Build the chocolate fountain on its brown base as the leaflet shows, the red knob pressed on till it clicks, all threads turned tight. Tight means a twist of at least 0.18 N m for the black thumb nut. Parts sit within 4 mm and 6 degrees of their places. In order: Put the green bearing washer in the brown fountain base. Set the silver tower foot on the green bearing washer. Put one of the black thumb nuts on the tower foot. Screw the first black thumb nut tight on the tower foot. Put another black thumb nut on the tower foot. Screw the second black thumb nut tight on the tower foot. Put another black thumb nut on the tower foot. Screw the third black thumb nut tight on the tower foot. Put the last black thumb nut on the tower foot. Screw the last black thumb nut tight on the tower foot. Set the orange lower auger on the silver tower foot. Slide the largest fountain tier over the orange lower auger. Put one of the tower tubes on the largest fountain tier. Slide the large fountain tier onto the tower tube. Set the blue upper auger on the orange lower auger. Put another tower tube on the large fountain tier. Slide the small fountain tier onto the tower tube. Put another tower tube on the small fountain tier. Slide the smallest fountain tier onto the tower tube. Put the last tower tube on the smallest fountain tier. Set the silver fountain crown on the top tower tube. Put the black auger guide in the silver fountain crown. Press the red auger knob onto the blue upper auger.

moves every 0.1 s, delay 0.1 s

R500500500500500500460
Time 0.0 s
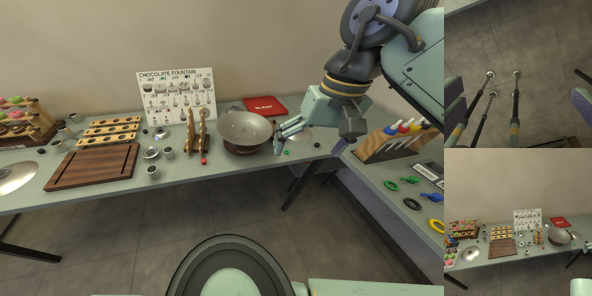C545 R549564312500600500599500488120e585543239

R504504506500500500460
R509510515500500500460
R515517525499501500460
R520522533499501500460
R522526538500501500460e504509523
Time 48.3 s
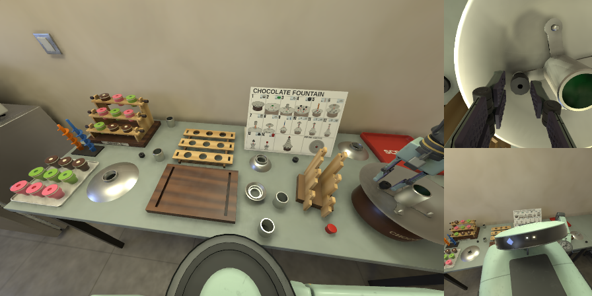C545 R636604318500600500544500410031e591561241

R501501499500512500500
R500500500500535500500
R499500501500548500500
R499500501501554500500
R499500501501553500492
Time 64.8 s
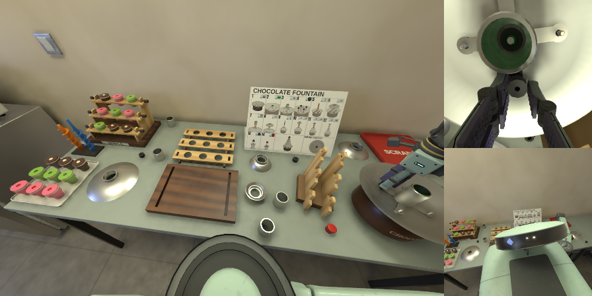C545 R636606317500600500411500455023e590560241

R500501501500488500500
R500500500500465500500
R500499500500452500500
R500497500500448500500
R500496500500447500500
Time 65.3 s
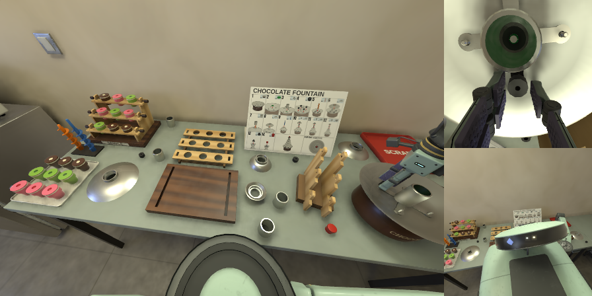C545 R636606317500600500425500434031e591561241

R500495500500447500500
R499495500500446500500
R499497500500446500500
R500500500500447500500
R501505500500447500500
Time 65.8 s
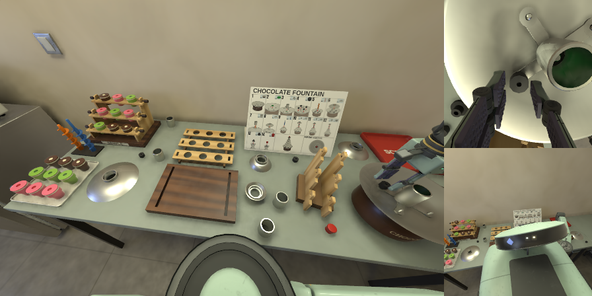C545 R636604317500600500515500401031e591561241

R500508500500452500486
R500506500500479500500
R501502500500512500500
R500500500500535500500
R499500501500548500500
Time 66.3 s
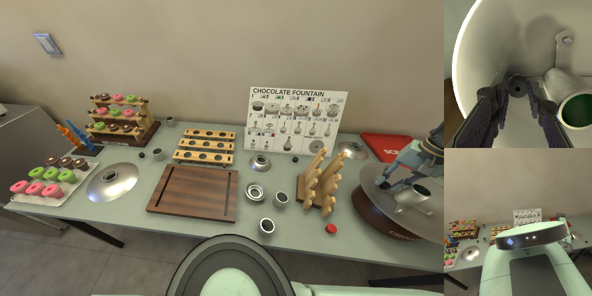C545 R636606317500600500561500421024e591563241

R499500501500553500500
R499500501500553500492
R499500501500555500500
R499500501500555500500
R499500501500554500500
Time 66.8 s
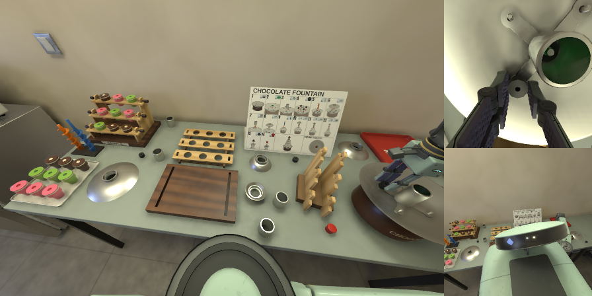C545 R636606317500600500471500404023e591561241

R499500501501554500500e500499499
R499500501501554500500
R499500501500550500510
R500500501500520500508
R500500500501488500500
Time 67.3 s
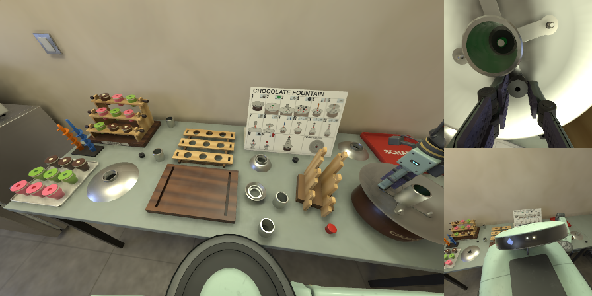C545 R636606317500600500404500471025e590560241

R500500499501465500500
R500499499500452500500
R500498500500447500500
R500496501500447500500
R500495501500447500500
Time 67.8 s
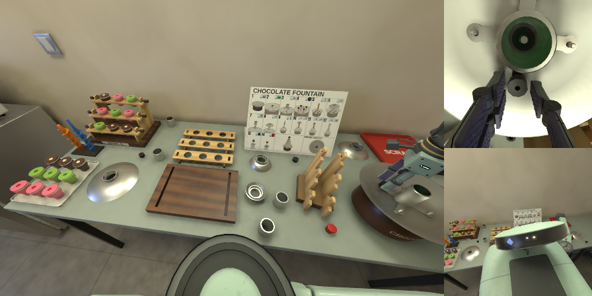C545 R636606317500600500439500421031e591561241

R499495501500446500500
R499497500500446500500
R500500500500447500500
R500504500500447500500
R500507500500452500486
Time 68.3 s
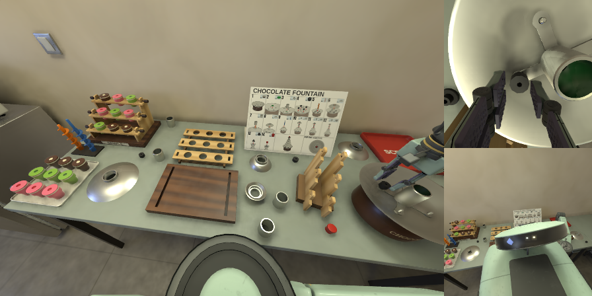C545 R636604317499600500535500406031e591562242

R501506499500480500500
R501503499500512500500
R500502501500535500500
R499501501500549500500
R499501501500553500500
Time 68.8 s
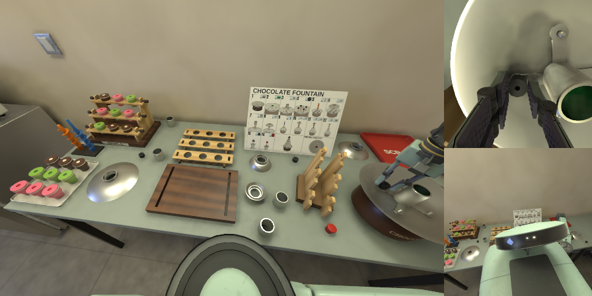C545 R636606317500600500548500412024e591563241

R499501501500555500492
R500501501500554500500
R500501501500555500500e500501500
R500501501500553500500
R500501501500553500500
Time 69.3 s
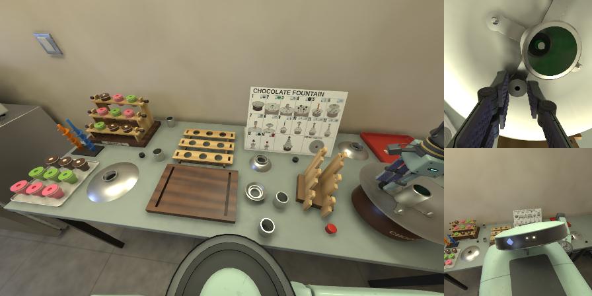C545 R636606317500600500451500413023e591562241

R500501501500553500500
R500501501500549500500
R500501501500530500500
R500501500500511500500
hold
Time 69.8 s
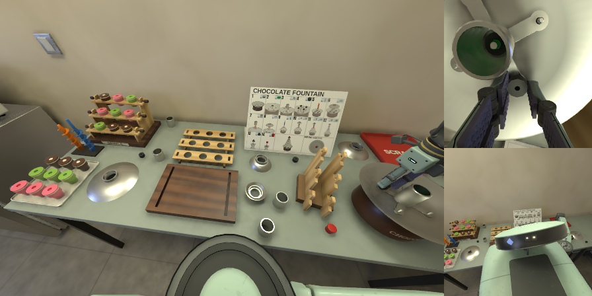C545 R636606317500600500402500480023e591560241

hold
R500501500500489500510
R500501500500476500508
R500501501500462500500
R500499500500452500500
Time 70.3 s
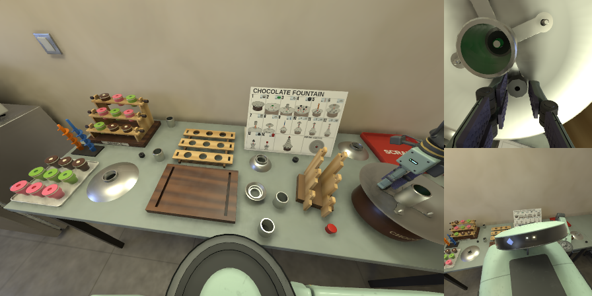C545 R636606317500600500406500465029e591561241

R500497500500447500500
R500495500500447500500
R500495500500447500500
R500495500500447500500
R500497501500448500500
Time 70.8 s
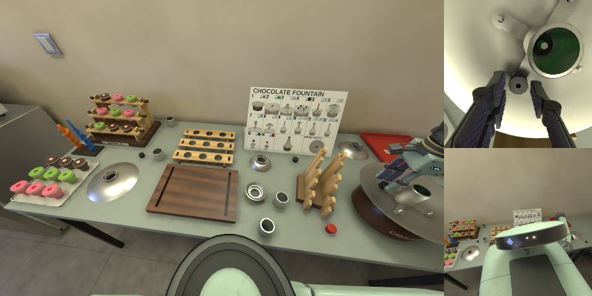C545 R636604317500600500476500403031e591562241

R500500501500447500500
R500505500500447500500
R500508499500453500486
R500506499500481500500
R500502499500511500500
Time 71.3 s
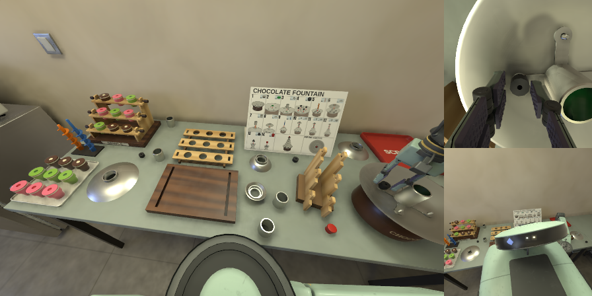C545 R636605317500600500566500425030e591563241

R499500500500535500500
R499500501500548500500
R499500501500552500500
R499500501500554500492
R499500501501555500500
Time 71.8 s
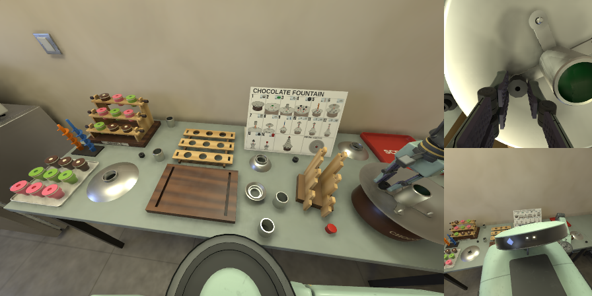C545 R636606317500600500512500401023e591563241

R500500501501554500500
R500500501500554500500
R500500501501554500504
R500500501501553500500e500500499
R500500500500550500500
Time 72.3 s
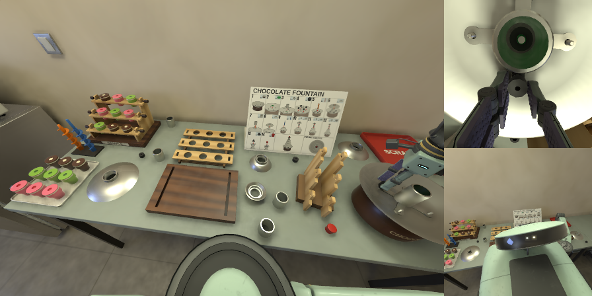C545 R636606317500600500421500438023e591561241

R500500500500493500500
hold
hold
hold
hold
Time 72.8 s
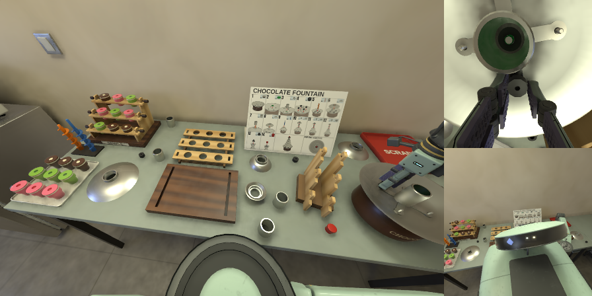C545 R636606317500600500414500449023e591561241

R500500501500503500490
R500500501500507500500
R500500501500508500500
R500500500500507500500
R500500500500505500500
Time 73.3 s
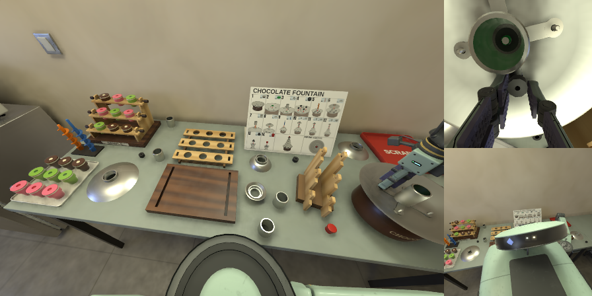C545 R636606317500600500410500456023e591561241

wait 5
R499500500
hold
hold
R499500500500503500500
R499500500500505500500
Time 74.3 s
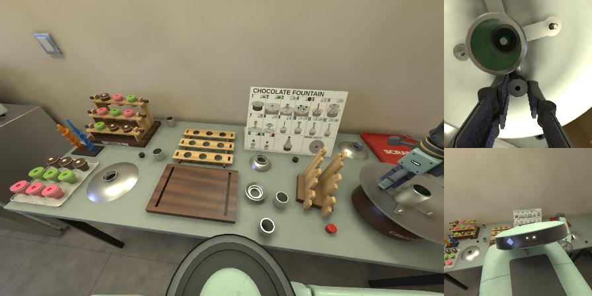C545 R636606317500600500409500459023e590561241

R499500500500506500500
R499500500500505500500
hold
hold
R500500500500500500500
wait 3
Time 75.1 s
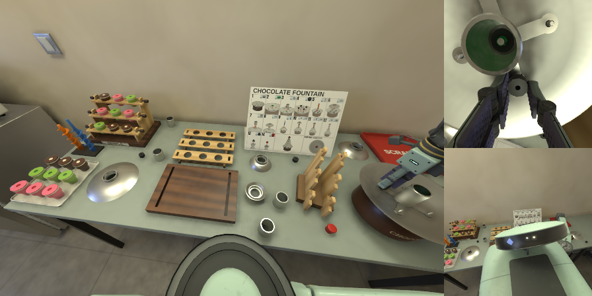C545 R636606317500600500407500464023e591561241

R500500500500500500510
hold
hold
hold
R500499500
R499491500500501500500
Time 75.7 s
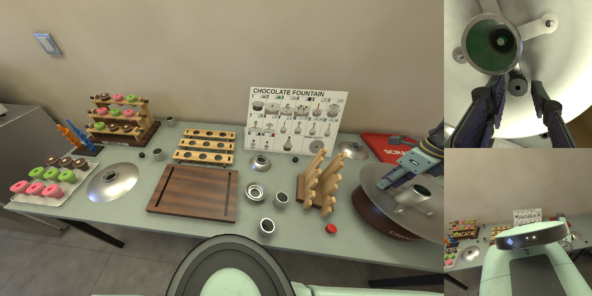C545 R636606317500600500407500464033e591561241

R499480500500502500507
R498471500
R497465501500501500500
R487464504501503500500
R473468508501505501500
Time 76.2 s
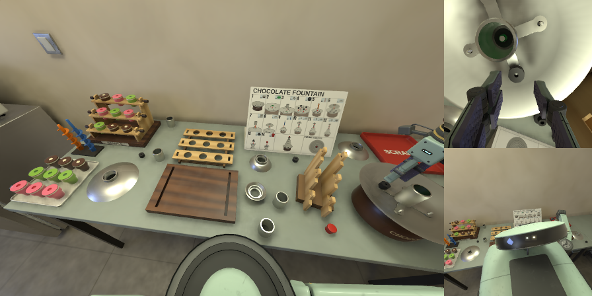C545 R635594318501600500406501466040e589555243

R461474511500505500500
R453480514500505500500
R451486515500505501500
R449490515500505501500
R449493515500505501500
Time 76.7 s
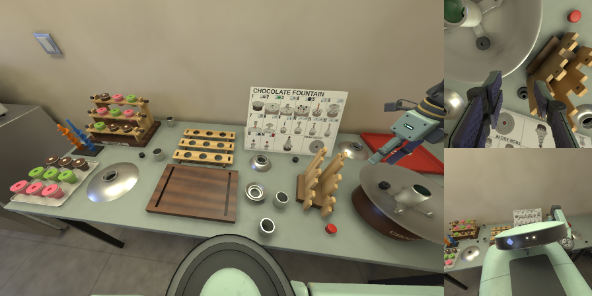C545 R614581324501600501403501475040e587547241

R447494515501504501500
R448495515501504501500
R447496516500504501500e499495512
R448498515500503501500e500498515
R446499516500503501500e500500519
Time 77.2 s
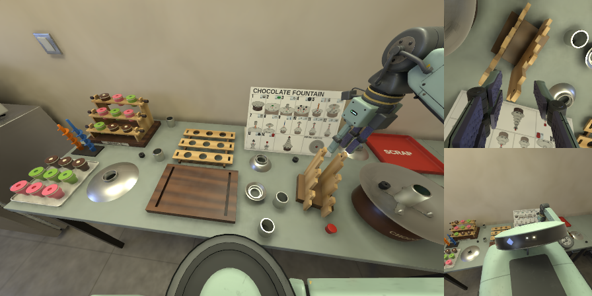C545 R586578332501600502401501483040e585542244

R447499515500503501500e499499521
R448500515501503501500e497495521
R447500515501503501500e497496525
R447500514500503501500e499504532
R447501514500503500500e496501533
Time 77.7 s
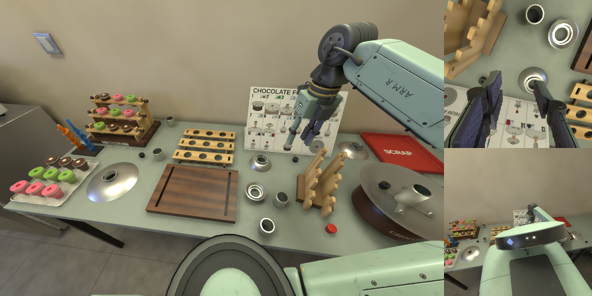C545 R557577339500600502401501489040e584540255

R449502514500503500500e491492530
R448502513500503501500
R447502513500502501500e487493533
R448503513501502500500e487503540
R448504513501502501500e485501539
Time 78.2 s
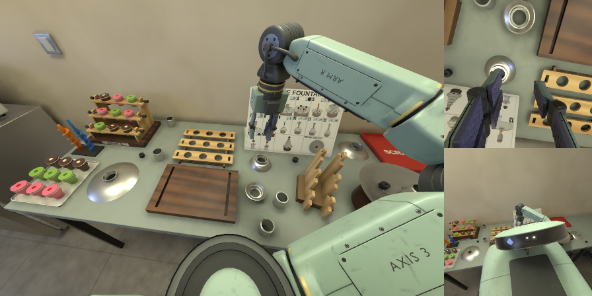C545 R531578346501600502400501494040e578537274

R447504513500502501500e481500540
R449504512500503500500e479505542
R448507512e476504540
R447508513501502501500e473503539
R447508512501503501500e471509541
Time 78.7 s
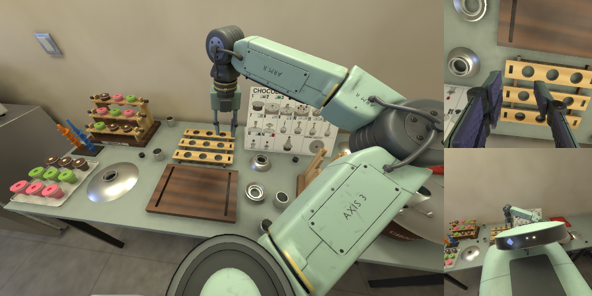C545 R502580353501600502400501498040e567538296

R448509511500503501500e468507537
R448511511500503501500e465502532
R448512511501504500500
R449514510501504500500
R449516510500504501500
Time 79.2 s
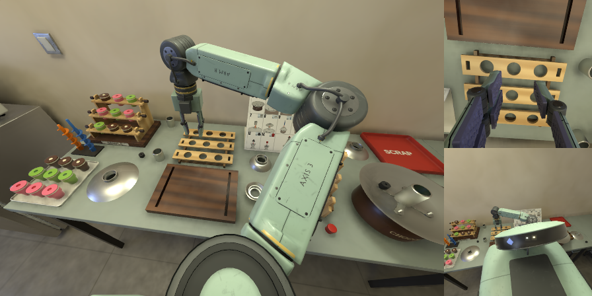C545 R470586359501600502400501505040e548540316

R450517510500504501500e460517528
R451519510500505500500e459522527
R451522510500506501500e458517522
R451523509500506501500
R452524509500506501500
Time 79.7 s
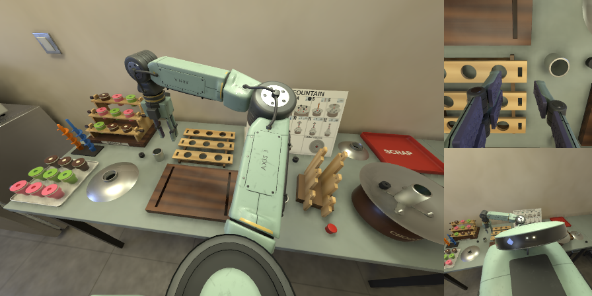C545 R445595364501600501401501513040e525546329

R454525509501506500500
R454526508501506500500
R453527508500506501500
R456527508500505501500
R459526508500504501500
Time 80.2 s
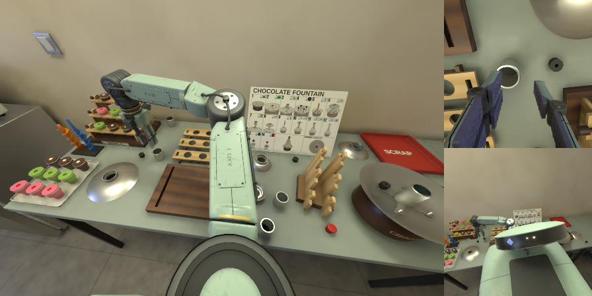C545 R419608368501600500403501524040e500554335

R469520507501503501500
R477515505501503501500
R488508503
hold
hold
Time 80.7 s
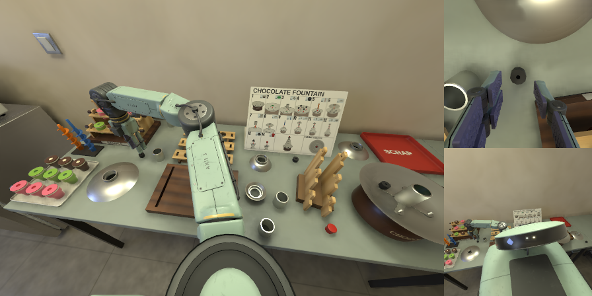C545 R401620371501600500405501531040e483560334

hold
hold
hold
R500507500
R501515500
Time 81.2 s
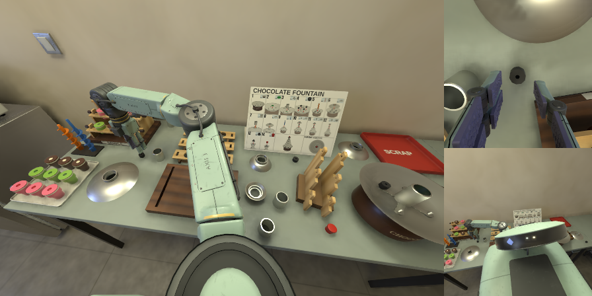C545 R401620371500600500405500531040e484560335

R501519500
R500518500
R500515499
R500511499
R500505500
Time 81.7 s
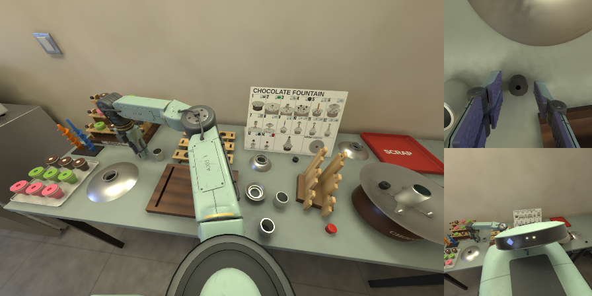C545 R402629371500600500405500531040e485564335

hold
hold
R500500500500500500475
hold
hold
hold
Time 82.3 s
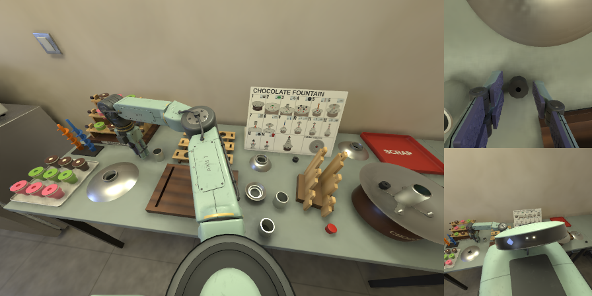C545 R401630371500600500405500531034e485565336

hold
hold
hold
hold
hold
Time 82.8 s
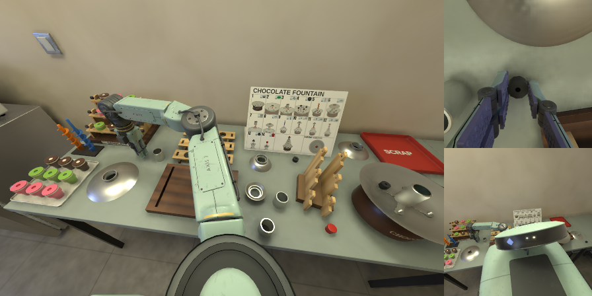C545 R401630371500600500405500531023e485565335

hold
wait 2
R500490500
R501479500
R505469499
R511466496
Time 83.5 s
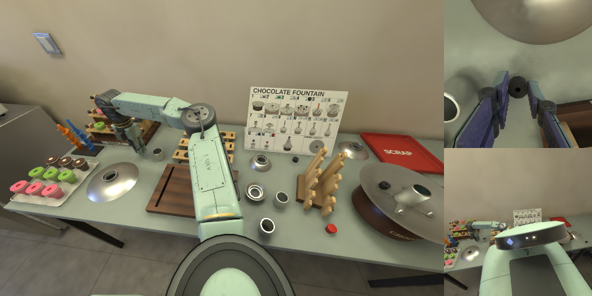C545 R402624371500600500405500531023e485563335

R523466493
R535470489499499500500
R542477488
R547482488
R550488487498501500500e551494495
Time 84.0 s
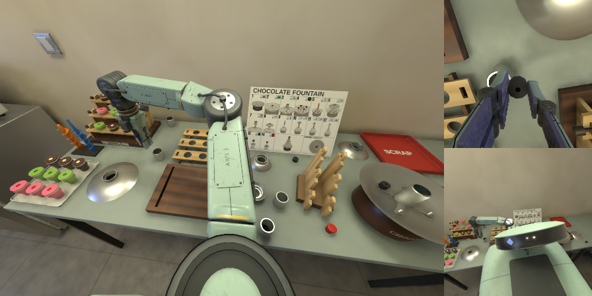C545 R416609367499600501405499530023e500553334

R550492488
R551496490497502500500
R551498491497502500500
R552500492498502500500
R550501493499503500500
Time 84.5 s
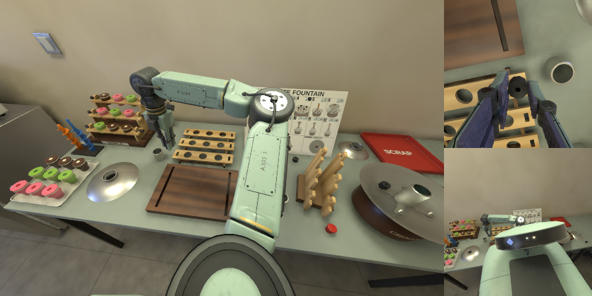C545 R446604360498600498405499532023e528550330

R549501493500504499500
R543499493501504499500
R533499495502503498500
R523499497501502498500
R512499499
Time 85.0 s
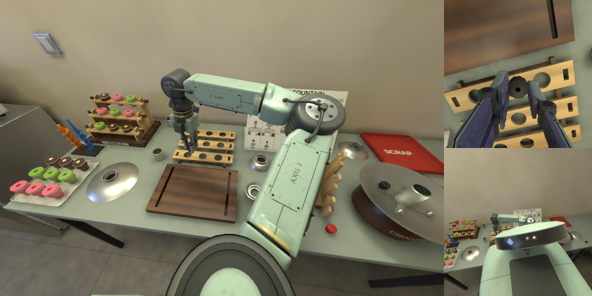C545 R467604357499600500407499538023e549549319

R504499500500501500500
R500500500
hold
hold
B499498500
B497494500
